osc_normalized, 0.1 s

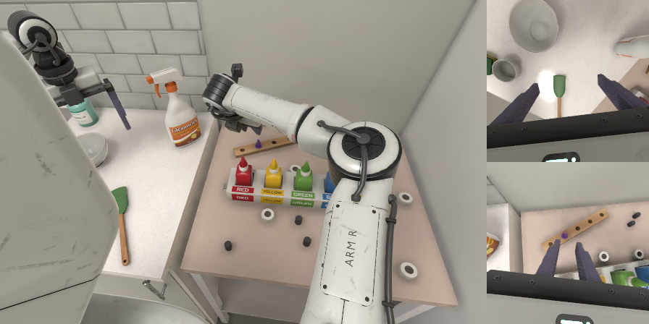R 669 -118 1021, 53 -16 -83, -29 -96 0, 34. L 537 262 1098, 0 0 -100, 64 -77 0, 128. Base. Camera 98 -192 1538, 64 12 -76, 12 -99 -6

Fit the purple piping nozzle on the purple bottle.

[0.110, -0.018, -0.077, -0.003, 0.001, -0.077, 0.48, 0.000, 0.000, 0.000, 0.000, 0.000, 0.000, -1.00, 0.000, 0.000, 0.000]
